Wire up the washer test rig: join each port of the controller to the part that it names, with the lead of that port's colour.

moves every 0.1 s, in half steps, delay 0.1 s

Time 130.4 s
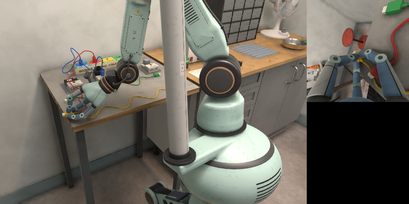C531 R431617432420557485556582511008t500494642i513503646m485504646e506498444

R499410534471484523500
R501410539466472520500
R498428546467460509500
R496450551474448495500i479495488
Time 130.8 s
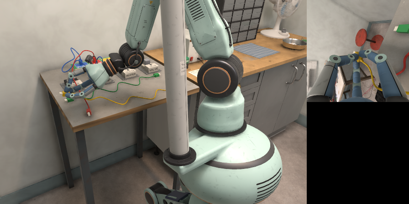C531 R430599438415540466542591502008t500494642i513503646m485504646e516494448

R493468556486438481500
R489480557503432468500m522496489
R484488554524432454500
R483494552543438446500
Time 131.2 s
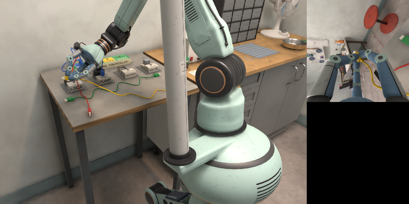C531 R429590448444544430551585513008t500494642i513503646m485504646e513499457

R483496544549456451500i478496488
R486498533546472458500m522495488
R487498522544482463500
R489500520544484465500
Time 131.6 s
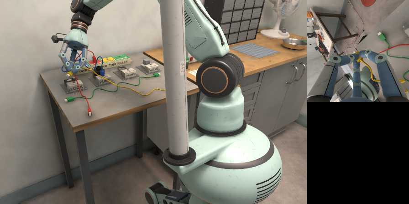C531 R428590458490578438565552555008t500494642i513504646m485504646e503506457

R487502522549490466500
R487504522553496467500
R489506520555498468500t500503499m522496488
R489508520557498467500
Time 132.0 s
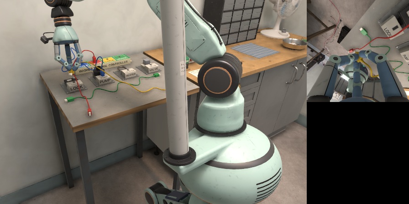C531 R426591465517594469570511571007t500494642i513504646m485504646e494510452

R489518522558502471500
R489528522559504475500
R488532524561504475500
R487536527559506475500
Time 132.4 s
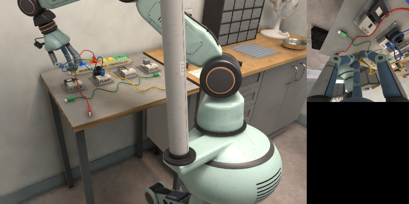C531 R425594471537592509569466564008t500494643i513504646m485504646e484518445

R478544541550512486500
R469548552536514496500i478496488m523496488
R475540544519510501500
R483534528t500502499
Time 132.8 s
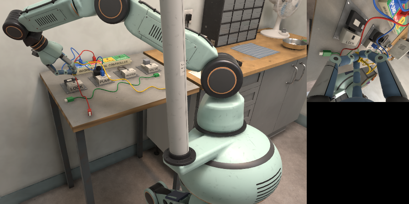C531 R421601479549580535568440543008t500494643i513504646m485504646e473533442

R491522513
R497514503500498500500
hold
hold
